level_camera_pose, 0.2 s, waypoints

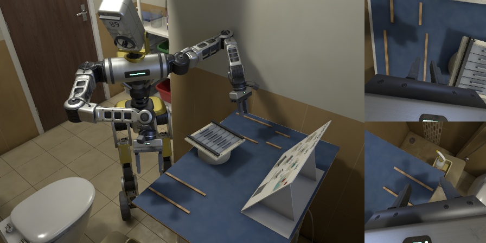R -138 827 840, 3 87 -50, -100 0 -7, 72. L 291 824 1225, 21 95 -23, -73 0 -68, 26. Base. Camera 1810, -1 58 81, 100 1 0
R465707460503587450400500493072 L573706556521595477427500432026 B500500500

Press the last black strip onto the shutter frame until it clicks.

done
